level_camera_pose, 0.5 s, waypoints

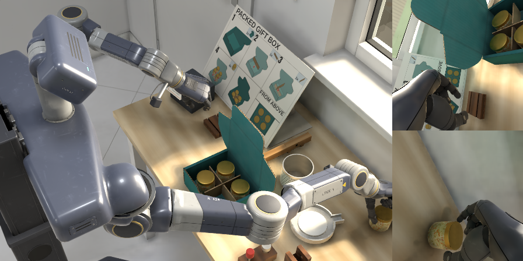R 510 1254 837, 27 91 -32, 76 0 65, 41, tips 15 8 124, 15 85 125, 6 43 74, -10 40 66, -21 39 59. L -7 1152 1162, 9 94 33, -97 0 26, 16, tips 15 -25 124, 15 -68 125, 7 -44 74, -10 -40 66, -22 -39 60. Base. Camera 2104, -1 74 68, 100 1 0
R627814459527591468576500565041t500500500i500500500m500500500r500500500l500500500 L498788540509594533403500526016t500500500i500500500m500500500r500500500l500500500 B500500500

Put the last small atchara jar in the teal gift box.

R628814459527591468576500565017t501517499i501482498m501500497r500500497l500500497 Lt500499500r500500499
